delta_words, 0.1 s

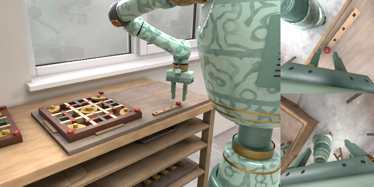R 539 133 1033, 0 100 0, 100 0 -2, 110. L 170 370 1012, 0 100 0, -88 0 48, 39. Base. Camera 438, 0 33 94, 100 1 0

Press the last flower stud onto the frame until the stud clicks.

R right 0 L right 0 tipaway 0 B500500500
